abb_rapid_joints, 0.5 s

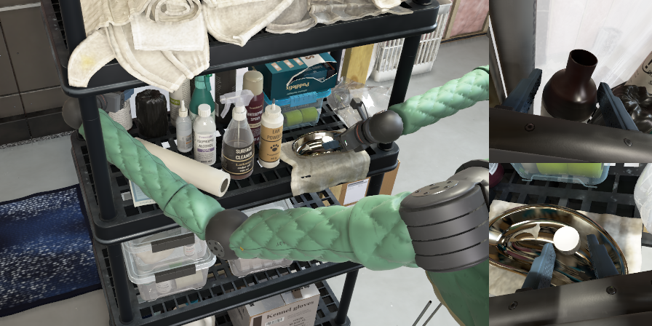R joints 68 42 -95 128 -162 75 -97, 678 -48 28, 71 17 -69, 24 -97 0, 43. L joints 48 17 14 59 69 -77 114, 1070 445 140, 65 -71 -28, -74 -68 0, 73. Torso joints 837. Camera -269 874 1085, 63 -41 -67, -52 -85 3
T_ROB_R: MoveAbsJ [68.4,42.3,-95.2,127.9,-161.9,74.5,-97.3], vmax, fine, tool0;
T_ROB_R: g_MoveTo 43.1;
T_ROB_L: MoveAbsJ [47.6,17.2,14.2,59.4,68.6,-76.6,114.3], vmax, fine, tool0;
T_ROB_L: g_MoveTo 72.9;
Set_torso [836.9];

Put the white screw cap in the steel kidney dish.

T_ROB_R: MoveAbsJ [70.0,44.1,-94.1,134.2,-159.7,79.0,-96.8], vmax, fine, tool0;
T_ROB_L: MoveAbsJ [43.2,16.3,15.0,70.1,61.9,-70.1,125.2], vmax, fine, tool0;
T_ROB_L: g_MoveTo 81.9;
